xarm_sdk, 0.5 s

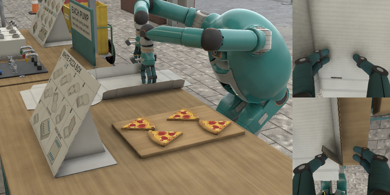R 504 -150 41, 1 4 -100, -4 -100 -4, 60, tips 0 -40 145, 12 38 147, -12 37 147. L 572 56 19, 2 1 -100, -3 -100 -1, 59, tips 0 38 145, 12 -38 147, -12 -38 146. Base. Camera 1320 1634 647, -40 -84 -37, -90 43 0
right.set_servo_cartesian([504.2, -149.7, 41.4, -177.8, -0.6, -2.5])
right.set_gripper_position(405)
right.move_thumb(0.0, -39.7, 145.1)
right.move_index(11.5, 37.8, 146.7)
right.move_middle(-11.5, 37.1, 146.6)
left.set_servo_cartesian([572.4, 56.2, 19.3, -179.5, -0.9, -1.9])
left.set_gripper_position(398)
left.move_thumb(0.0, 38.5, 145.4)
left.move_index(11.5, -37.9, 146.8)
left.move_middle(-11.5, -37.6, 146.5)
base.move(0.0, 0.0, 0.0)

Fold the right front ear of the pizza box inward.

right.set_servo_cartesian([521.3, -171.6, 45.3, -179.3, -0.7, -2.5])
right.set_gripper_position(402)
right.move_thumb(0.0, -39.5, 145.6)
right.move_index(11.5, 37.9, 146.7)
right.move_middle(-11.5, 36.7, 146.6)
left.set_servo_cartesian([572.3, 56.6, 7.3, -180.1, -0.6, -2.0])
left.set_gripper_position(409)
left.move_thumb(0.0, 40.4, 145.5)
left.move_index(11.5, -37.0, 147.5)
left.move_middle(-11.5, -37.9, 147.9)
